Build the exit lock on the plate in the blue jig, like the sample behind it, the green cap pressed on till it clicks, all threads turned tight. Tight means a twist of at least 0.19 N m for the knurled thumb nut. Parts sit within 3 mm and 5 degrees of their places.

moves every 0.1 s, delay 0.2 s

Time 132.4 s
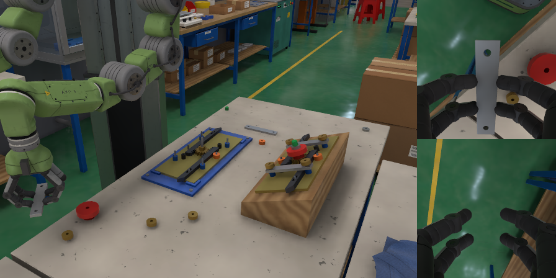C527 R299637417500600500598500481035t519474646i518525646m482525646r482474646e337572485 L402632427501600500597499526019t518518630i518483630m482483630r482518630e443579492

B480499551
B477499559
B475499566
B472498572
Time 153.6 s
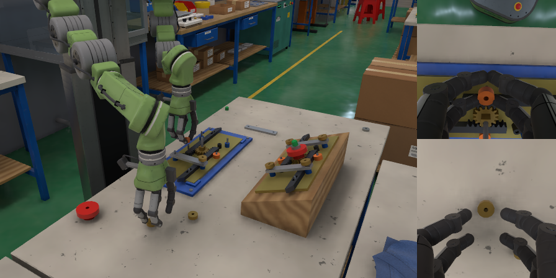C527 R470640427500600500534500594035t518475647i518525647m482525647r482475647e425563489 L480635519500600500550500587000t519507643i518495642m482485645r482515646e462586594

Lt500505502
L500499502m500503499r500497499
Lt500498500i500502499m500509497r500491497
Lt500493497i500510495m500516494r500484494
L500500501t500492497i500512495m500517493r500483493
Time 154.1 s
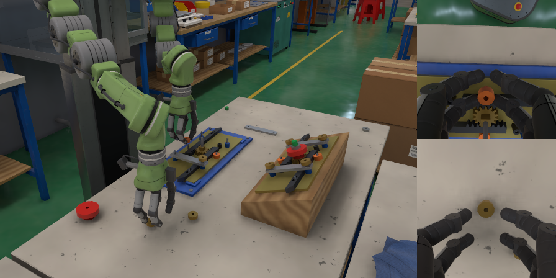C527 R470640427500600500534500594035t518475647i518525647m482525646r482475647e425563489 L480635520500600500550500587007t519512645i518489645m482484646r482516646e462586594

hold
R499500501500501500500 L501500501t500498499i500503499m500513495r500487495
R499501501500502500500 L503499500t500505502i500493503m500503499r500497499
R500503501500503500500 L503500499
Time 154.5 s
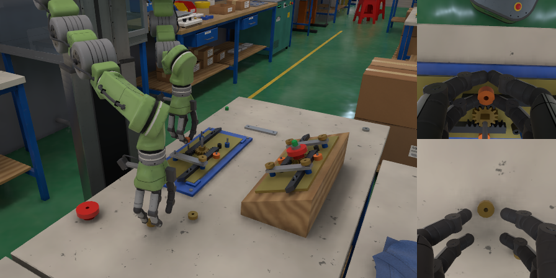C527 R470640427500600500534500594035t518475647i518525647m482525647r482475647e425563489 L480635520500600500550500587000t519507643i518495642m482485645r482515646e462586594

R500504501500503500500 L502501500m500503499r500497499
R500503501499503500500 L500502501t500498499i500502499m500509497r500491497
R499503501499503500500 L500503501t500493497i500510495m500515494r500484494
R499503501500503500500 L499503501t500492497i500512495m500517494r500483493
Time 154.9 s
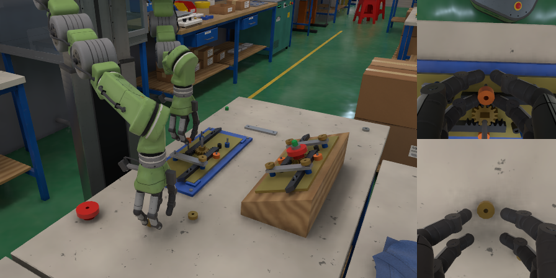C527 R470642426500600501537499593035t518475647i518525647m482525646r482475647e426562488 L481636519500600500550500587007t519512645i518489645m482484646r482516646e463586593

R499504501 L499503500i500508496
R499504501 L500503500t500498499i500503499m500513495r500487495
R500504502 L500504501t500505502i500493503m500503499r500497499
R499503502 L500504502m500502499r500498499
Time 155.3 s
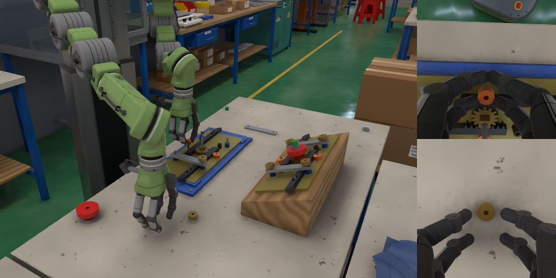C527 R470644426500600500541500591035t518475647i518525647m482525647r482475647e426562487 L481637519500600500550500587000t519507643i518495642m482485646r482514646e463587593

R499503502 L500505502
R499503502t500505500i500495500m500495500r500505500 L500504501t500497499i500504499m500509497r500492497
Rt500510500i500489500m500490500r500511500 L499504501t500491496i500512495m500514495r500486495
Rt500502499i500496499m500496499r500504499 L499504501t500502501i500497502m500497502r500503502
